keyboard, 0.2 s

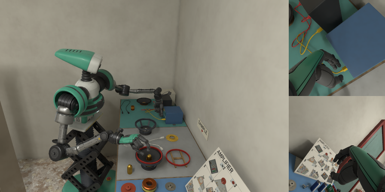R 17 649 822, 69 63 -36, 64 -76 -10, 29, tips 15 25 124, 23 68 125, 6 69 126, -10 40 66, -21 39 59. L 169 809 1517, 15 82 -55, 1 -56 -83, 23, tips 15 -27 124, 23 -65 126, 6 -65 126, -10 -40 62, -21 -39 57. Base. Camera 886, 1 38 92, 100 -2 0

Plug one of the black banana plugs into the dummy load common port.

L> a26 r10 w12 k4 e6 x1 middle 0 0 -1 ring 0 0 1 little 0 0 1
